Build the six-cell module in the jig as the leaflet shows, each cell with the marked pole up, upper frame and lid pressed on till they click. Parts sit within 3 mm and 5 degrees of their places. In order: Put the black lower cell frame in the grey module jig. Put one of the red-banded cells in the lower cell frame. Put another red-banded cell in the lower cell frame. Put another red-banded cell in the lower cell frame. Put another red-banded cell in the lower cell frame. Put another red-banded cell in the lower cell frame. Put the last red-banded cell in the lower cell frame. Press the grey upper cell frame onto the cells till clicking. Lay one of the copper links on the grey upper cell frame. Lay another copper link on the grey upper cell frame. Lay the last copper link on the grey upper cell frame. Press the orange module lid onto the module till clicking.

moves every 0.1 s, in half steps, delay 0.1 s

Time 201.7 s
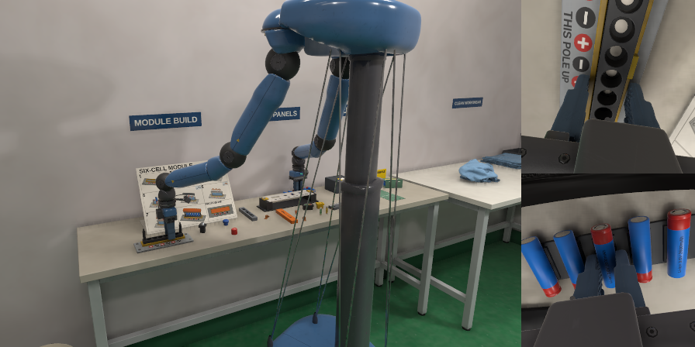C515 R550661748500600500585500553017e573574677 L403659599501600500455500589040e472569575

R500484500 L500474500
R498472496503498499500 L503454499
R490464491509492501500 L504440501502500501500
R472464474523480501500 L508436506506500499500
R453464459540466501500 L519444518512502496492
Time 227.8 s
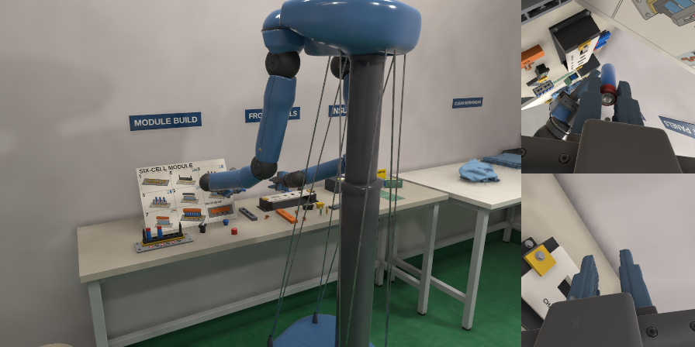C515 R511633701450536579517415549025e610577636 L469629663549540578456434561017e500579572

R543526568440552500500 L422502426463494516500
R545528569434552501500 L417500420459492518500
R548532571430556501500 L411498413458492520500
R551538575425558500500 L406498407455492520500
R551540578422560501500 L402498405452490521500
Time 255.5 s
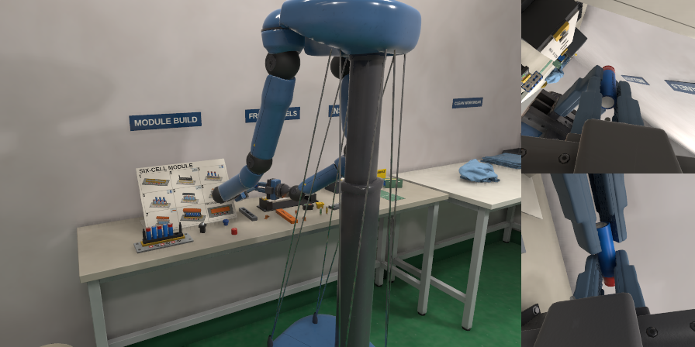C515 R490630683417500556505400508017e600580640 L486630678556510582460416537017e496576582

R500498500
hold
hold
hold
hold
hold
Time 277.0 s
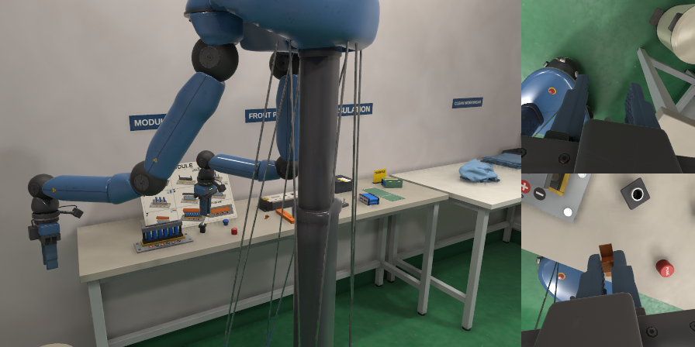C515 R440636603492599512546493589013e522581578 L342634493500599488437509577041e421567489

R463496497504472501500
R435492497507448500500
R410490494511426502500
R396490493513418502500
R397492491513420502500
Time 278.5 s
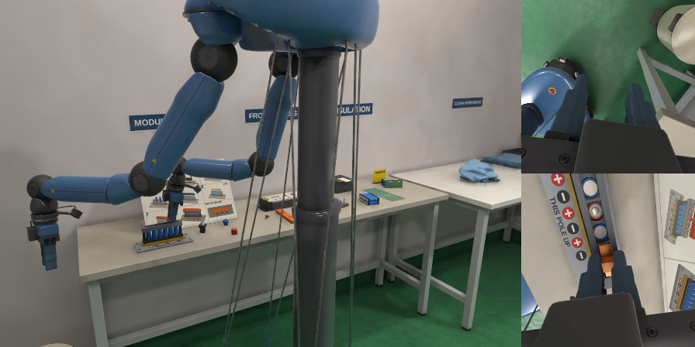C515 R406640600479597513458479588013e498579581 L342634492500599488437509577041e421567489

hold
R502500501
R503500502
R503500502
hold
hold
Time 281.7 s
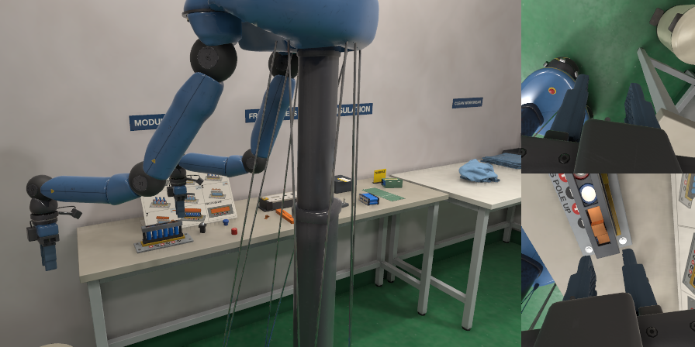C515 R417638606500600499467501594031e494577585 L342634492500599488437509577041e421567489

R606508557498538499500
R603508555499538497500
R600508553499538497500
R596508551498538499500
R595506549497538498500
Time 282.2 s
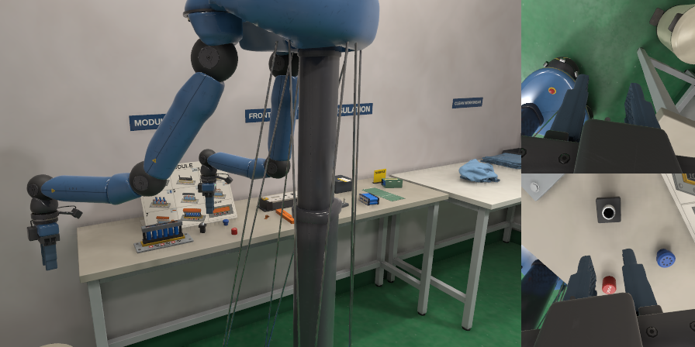C515 R445640621500600497502503600031e514581581 L342634492500599488437509577041e421567489

R593506551498538496500
R592508550498538496500
R594510547498538496500
R596508543498540496500
R600510541498540496500
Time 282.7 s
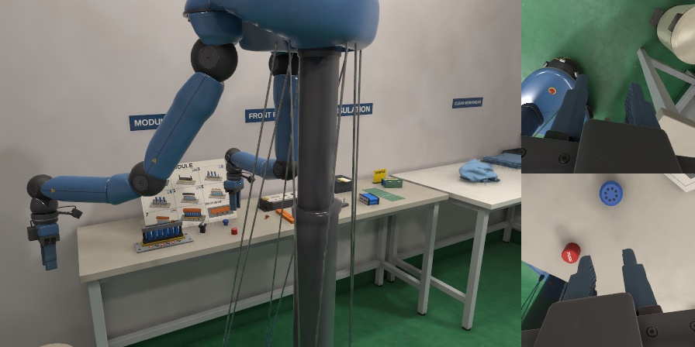C515 R471642634500600494538506592031e522581575 L342634492500599488437509577041e421567489

R604512539497538493500
R609514535497538493500
R613514536497540493500
R617516533496542492500
R619516532497540491500
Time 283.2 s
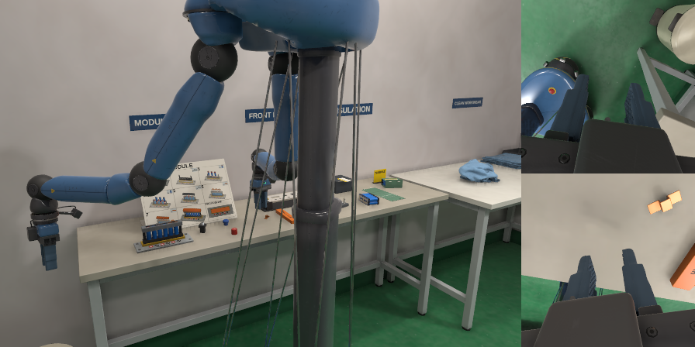C515 R500645643501600490570506572031e521581572 L342634492500599488437509577041e421567489

R617518531498540492500
R614516528500540493500
R609514525504542493500
R599510521511542498500
R588508516517540500500
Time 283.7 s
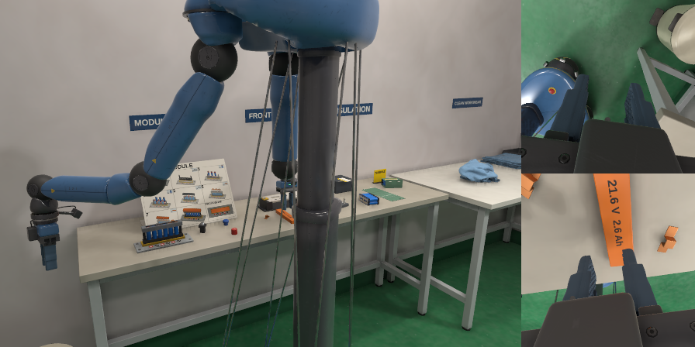C515 R528649650502599488590503543031e519581579 L342634492500599488437509577041e421567489

R570506511516534498500
R546504507511524498500
R524502507507512500500
R509500504503504499500
hold
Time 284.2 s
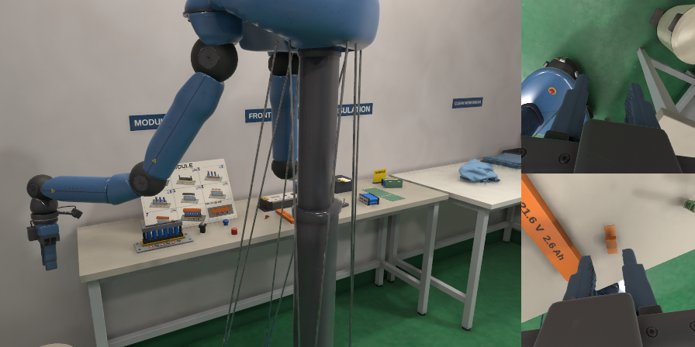C515 R547651653500600499599500514031e520581579 L342634492500599488437509577041e421567489

hold
R500500500
hold
hold
R498500499
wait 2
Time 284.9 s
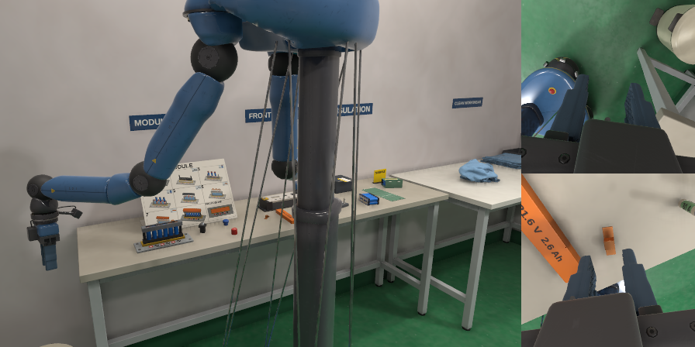C515 R547651653500600500599500513031e520581579 L342634492500599488437509577041e421567489

hold
R502508501500504500500
R503518502500508500500
R503528502500508500500
R503536502
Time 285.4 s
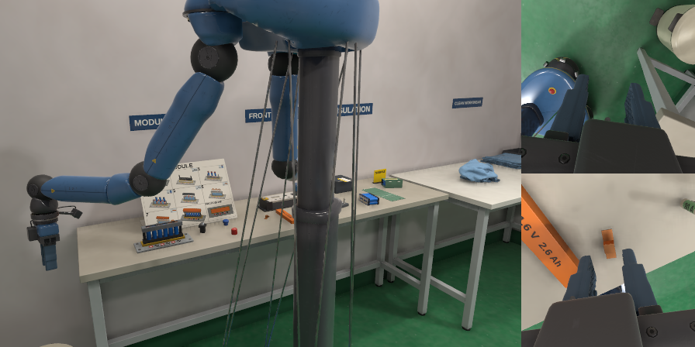C515 R547654653500600500600500510031e520581580 L342634492500599488437509577041e421567489

R502536501500502500500
R500530500
R500520500
R500512500500500500479
hold
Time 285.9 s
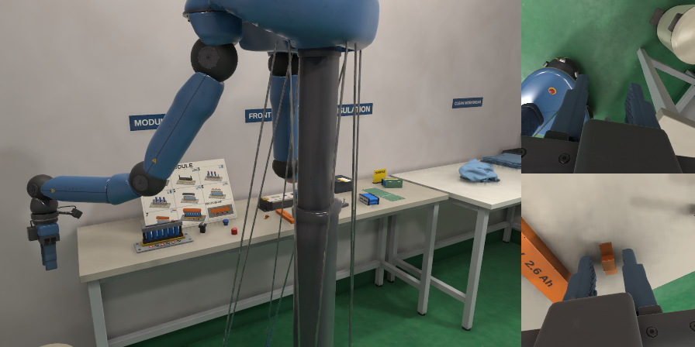C515 R548662654500600500600500508031e521581582 L342634492500599488437509577041e421567489

hold
hold
hold
hold
hold
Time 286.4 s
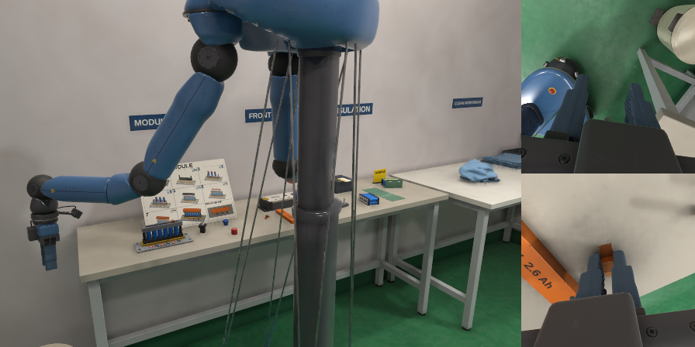C515 R548662654500600500600500508013e521581582 L342634492500599488437509577041e421567489

R501494498
R501486498500500500496
R497476498
R491468499498498499500
R472466495493496496500
R450468492486492493500
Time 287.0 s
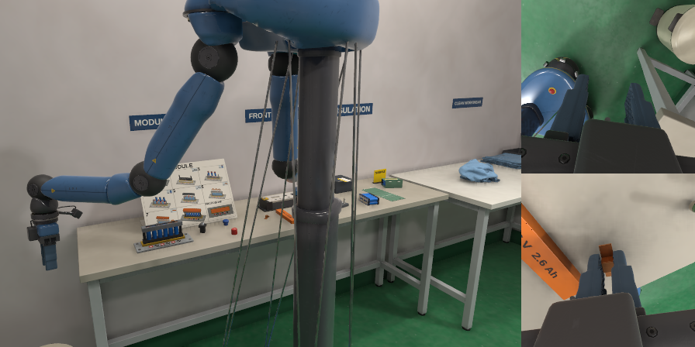C515 R547657653501600499600499509013e520581580 L342634492500599488437509577041e421567489

R427472487482486490500
R412476484481482489500
R402478477483476493500
R398478472488470497500
R393480466494464501500
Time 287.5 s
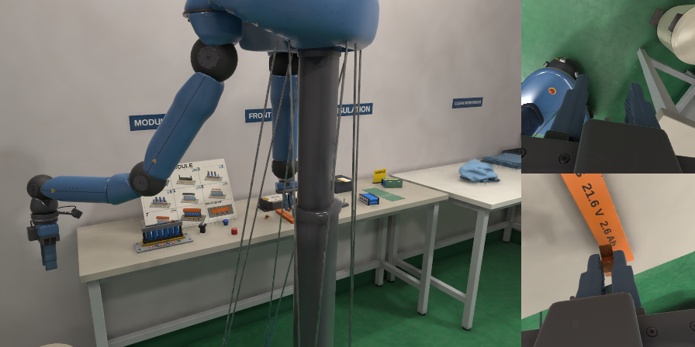C515 R529650650510599487598493521013e519581579 L342634492500599488437509577041e421567489

R390484462500460507500
R385484459504454512500
R383484455505452513500
R385484456507452514500
R388486455507452514500
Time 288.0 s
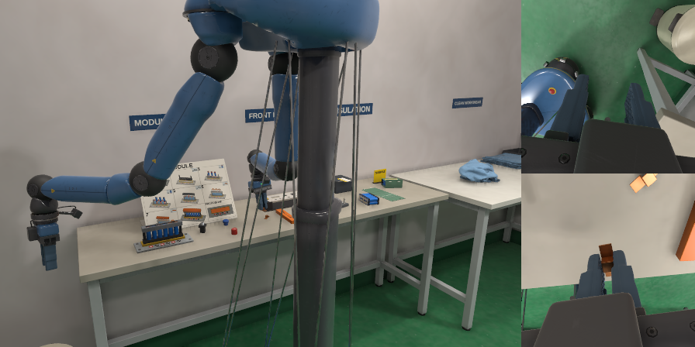C515 R496645639511599491580496559013e522581572 L342634492500599488437509577041e421567489

R389488457507454512500
R394488457507456512500
R398488458507456512500
R401488457505458511500
R404488457506460509500
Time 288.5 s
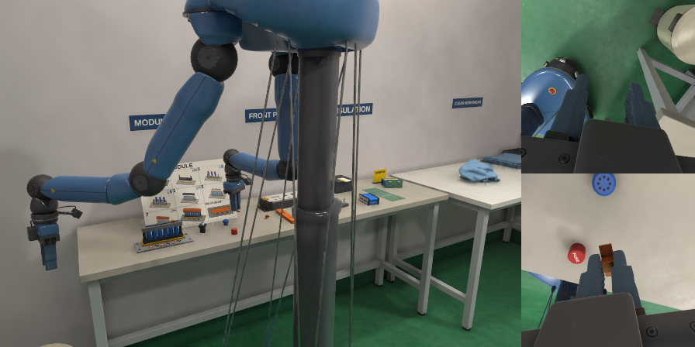C515 R467641628503600502549497587013e524581574 L342634492500599488437509577041e421567489

R405490458506462509500
R404490457506462509500
R402488456507460507500
R397488452507460507500
R394488450507458507500
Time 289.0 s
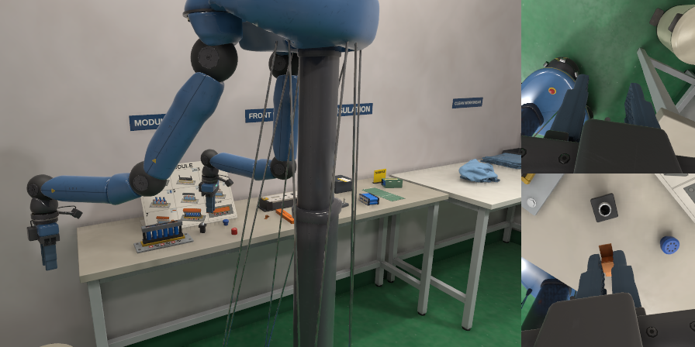C515 R444639617496600507518494598013e517581579 L342634492500599488437509577041e421567489

R389488449509458508500
R388486448508458510500
R390486448509458508500
R397490452509460508500
R416498460506468506500
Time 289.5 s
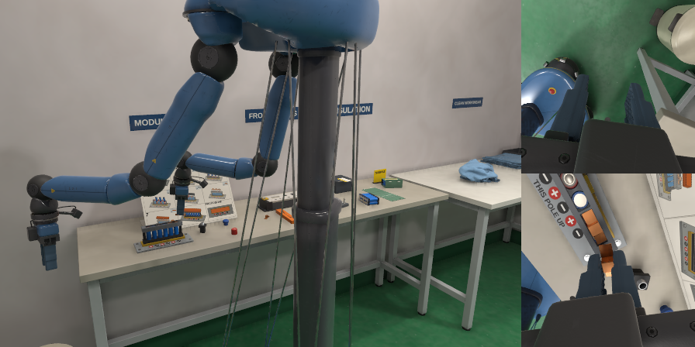C515 R411635602485598512476484596013e499579582 L342634492500599488437509577041e421567489

R440508471504476505500
R465518484502486504500
R487524494501494503500
R497520501
R502512501
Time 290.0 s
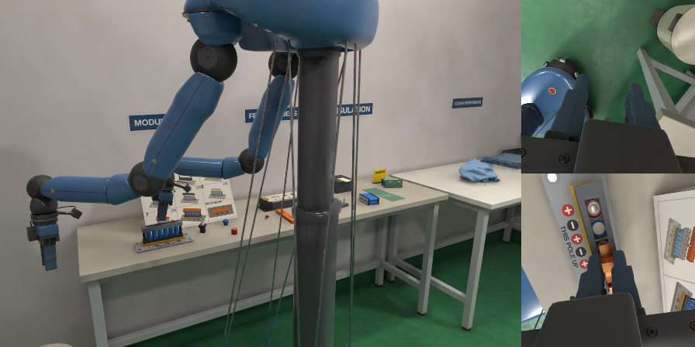C515 R397638595479597512458480589013e489576581 L342634492500599488437509577041e421567489

R500506500
hold
hold
hold
R502504501
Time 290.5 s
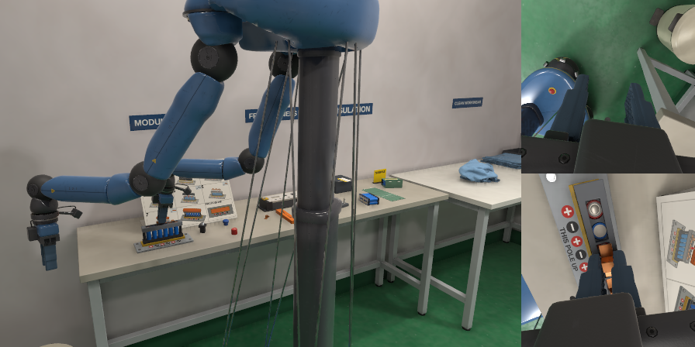C515 R397640595478597512458479589013e489576581 L342634492500599488437509577041e421567489

R503508502
R504506501501500498500
R506504499498500496500
R503504499493500488500
R502504501488498478500
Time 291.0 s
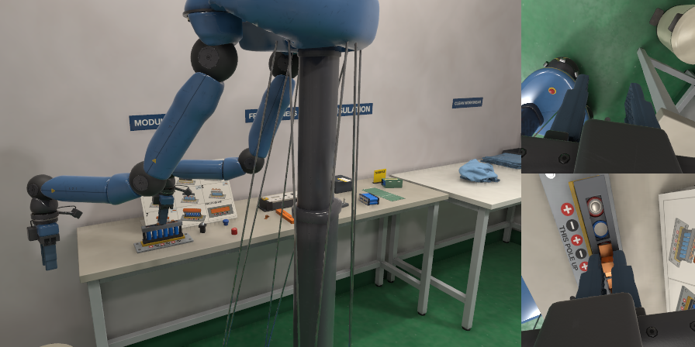C515 R397642595480597512458480589013e488576581 L342634492500599488437509577041e421567489

R500506500485498473500
R499508502485498473500
R499506502490500483500
R500504500
R501504498500500500500
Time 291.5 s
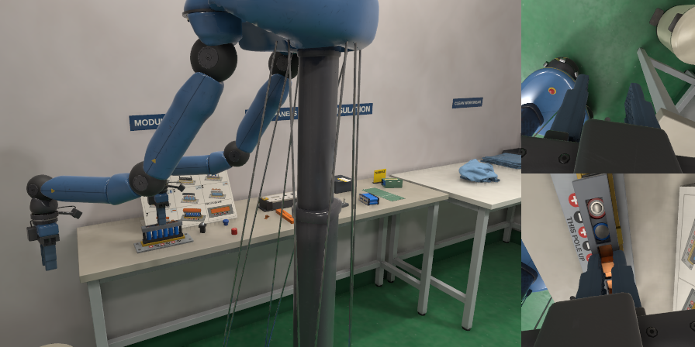C515 R397643595499600501455499589013e475569584 L342634492500599488437509577041e421567489

hold
hold
R500504500
R500500500
R500500500
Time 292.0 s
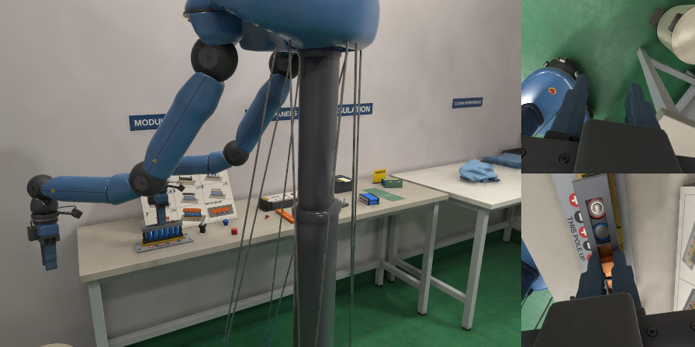C515 R397643595500600500455500589013e474569584 L342634492500599488437509577041e421567489

hold
hold
R500500500500500500513
hold
hold
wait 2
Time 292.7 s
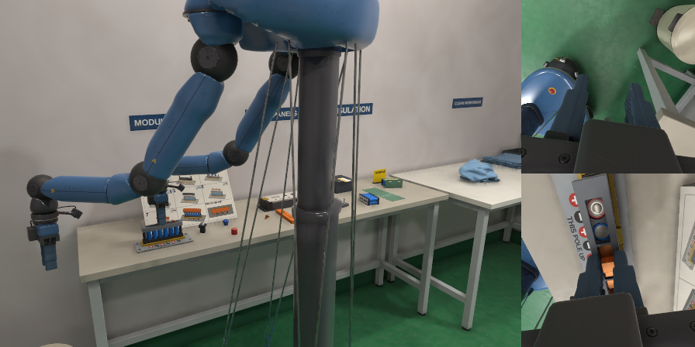C515 R397643595500600500455500589022e474569584 L342634492500599488437509577041e421567489

hold
hold
R500494500
R503486502500500500505
R514480507500508500500
R528476516502518501500
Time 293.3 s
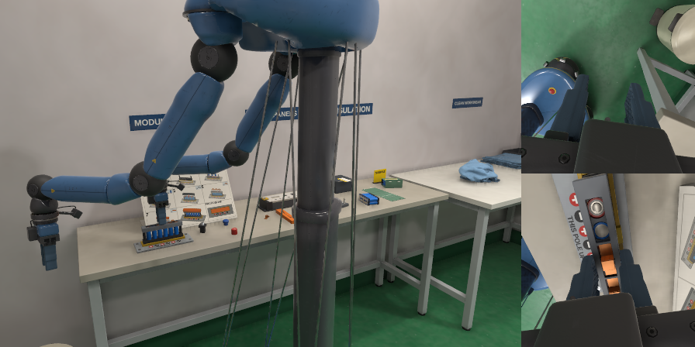C515 R397642596500600500455500589026e475569584 L342634492500599488437509577041e421567489

R555484533500534500500
R582498550500554500500
R598508562500564500500
R603510565500568500500
R604510563500568500500
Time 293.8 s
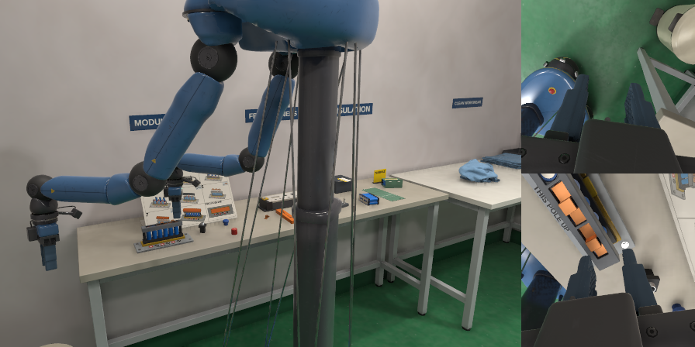C515 R414639606500600500492500600031e491576586 L342634492500599488437509577041e421567489

R603510562501568498500
R603510562501568498500
R602510564500568500500
R603512565500568500500
R603514565501568498500
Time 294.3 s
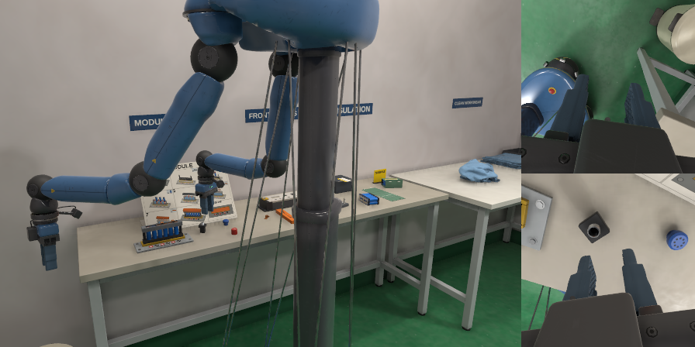C515 R442642623500600500554500584031e511581583 L342634492500599488437509577041e421567489

R602514564501568498500
R602514564501568498500
R602516564501568498500
R602516564501566498500
R603518565501568498500
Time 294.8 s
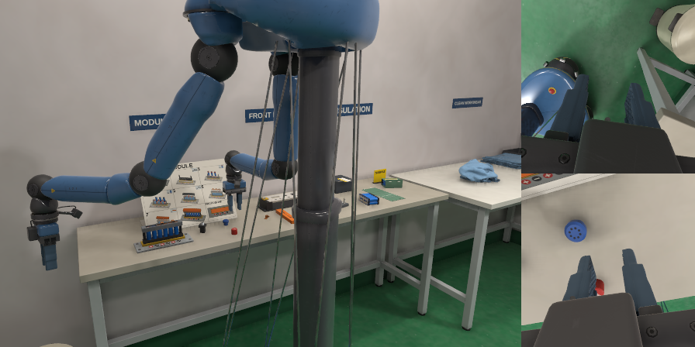C515 R470646640500600500594500533031e520581578 L342634492500599488437509577041e421567489

R602518567501568498500
R599516564501564498500
R592514560501560498500
R571512548501548498500
R546508531501532498500
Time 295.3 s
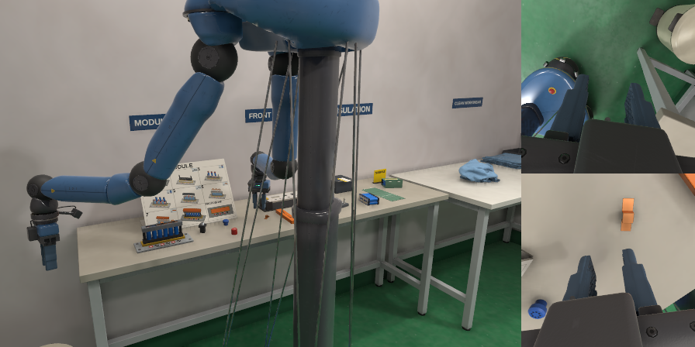C515 R498650657500600499596500472031e519581581 L342634492500599488437509577041e421567489

R523504516501516498500
R507500507
hold
hold
hold
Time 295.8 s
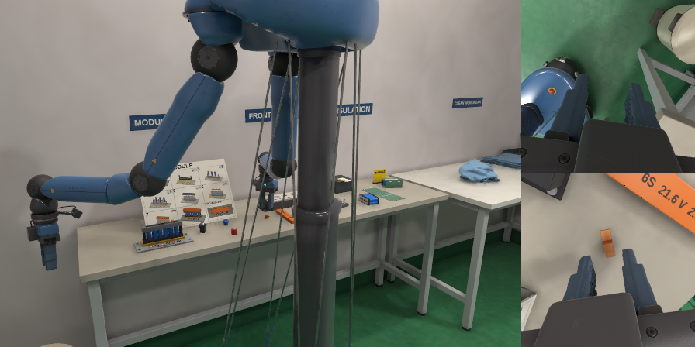C515 R504651661500600500591500458031e518581583 L342634492500599488437509577041e421567489

R500514500
R500530500
R500540500
R500544500
R501536498
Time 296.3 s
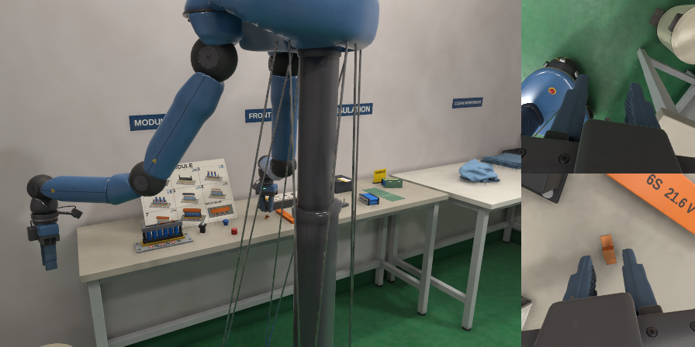C515 R504657661500600500591500458031e518581585 L342634492500599488437509577041e421567489

R501520498502498501479
R500508500
R500502500500500500500
hold
hold
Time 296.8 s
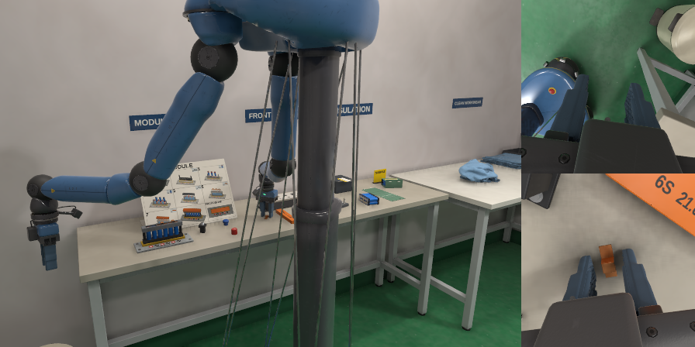C515 R504662661500600500591500459030e518581585 L342634492500599488437509577041e421567489

hold
hold
R500494500
R498486499500500500496
R498474496500498500500
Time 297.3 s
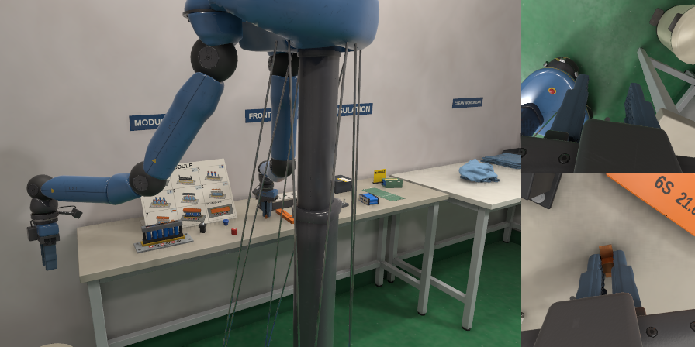C515 R504661661500600500591500458013e518581585 L342634492500599488437509577041e421567489

R493466493500494500500
R472464481502482501500
R448466467504468501500
R423468453506454499500
R407470442507444500500
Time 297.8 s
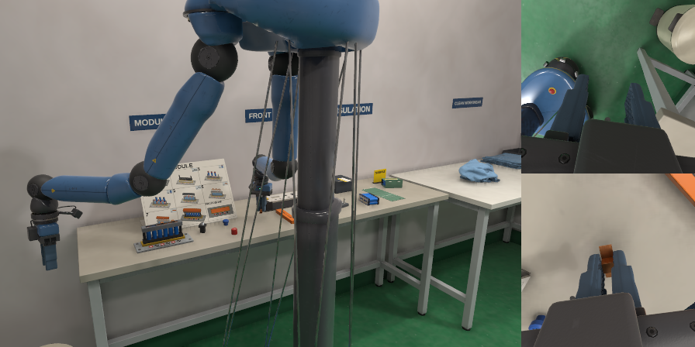C515 R498653657500600502596501471013e519581580 L342634492500599488437509577041e421567489

R397470438507440500500
R396472437507438500500
R396472437506436502500
R397472435506436502500
R396474437507438500500
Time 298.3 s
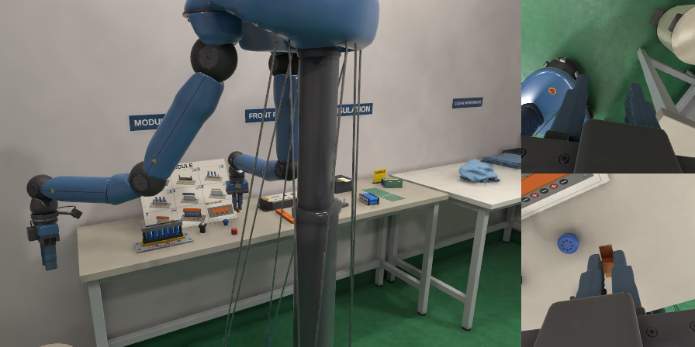C515 R470645641498600509596499527013e523581574 L342634492500599488437509577041e421567489

R394476436507438500500
R392478434507436500500
R393480437507436500500
R391484436507436500500
R391486436507436500500
